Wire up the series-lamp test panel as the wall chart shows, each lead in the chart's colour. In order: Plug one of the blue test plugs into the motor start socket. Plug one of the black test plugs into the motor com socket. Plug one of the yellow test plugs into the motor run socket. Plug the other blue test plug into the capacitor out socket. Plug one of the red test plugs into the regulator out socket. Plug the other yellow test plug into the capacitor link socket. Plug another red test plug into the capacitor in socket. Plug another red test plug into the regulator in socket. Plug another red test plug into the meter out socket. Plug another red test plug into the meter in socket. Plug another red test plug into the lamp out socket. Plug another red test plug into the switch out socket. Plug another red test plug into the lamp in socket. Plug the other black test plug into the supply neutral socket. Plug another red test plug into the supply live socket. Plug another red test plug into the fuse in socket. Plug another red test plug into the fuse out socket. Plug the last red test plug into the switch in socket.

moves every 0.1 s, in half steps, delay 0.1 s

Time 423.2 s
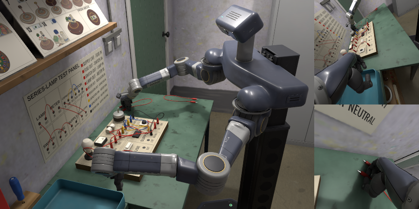C530 R440723619500600500439500579000t518535605i519557606m506544572r490541564l479539558e531653621 L460682424500600500504500400010t518470606i518435608m506456575r490460566l479461559e533640389

Rt502513494i503487494m500500497r500500497
Rm500500497r500500497l501501498e500514496
Ri503487493m500500497r500500497l500500498e508542490
Rm500500497l500500498e512562485
Rm500500497r500501497l500500498e512568479
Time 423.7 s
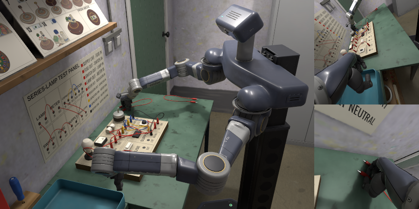C530 R440723619500600500439500579000t518536605i519556607m506544567r490540560l479539554e533660619 L460682424500600500504500400010t518470606i518435608m506456575r490460566l479461559e533639389

Re510566474
Rm500501498l500501499e505564470
Rm500501498r499501499l500501499e503562465
Re502558462
Re499554459
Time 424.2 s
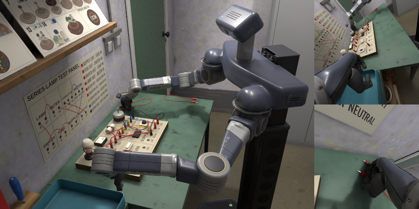C530 R440723619500600500439500579000t518536605i519556607m506545563r490542557l479540552e535677611 L460681424500600500504500400010t518470606i518435608m506456575r490460566l479461559e533639389

Rr500501499l500501499e495552457
Re494548455
Re492542454
Re491538451
Re489534451
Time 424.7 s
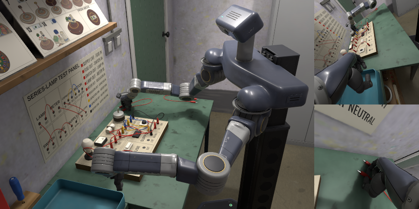C530 R440723619500600500439500579000t518536605i519556607m506545563r490543556l478541551e534689599 L460682424500600500504500400010t518470606i518435608m506456575r490460566l479461559e533639389

Re489530453
Re487526452
Re487522452
Re486518454
Re483516455
